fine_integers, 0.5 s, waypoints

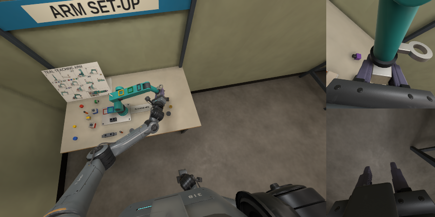R 29 -109 804, 0 0 -100, 100 0 0, 45. L 614 -65 998, 91 -25 -32, 0 -79 61, 34. Base. Camera 214 -10 1704, 35 -7 -93, -19 -98 0
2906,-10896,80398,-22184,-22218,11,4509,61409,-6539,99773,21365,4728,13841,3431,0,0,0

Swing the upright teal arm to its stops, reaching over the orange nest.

3032,-11023,80420,-22183,-22215,7,4509,61788,-4112,91877,25221,1473,16053,1525,0,-7,-3
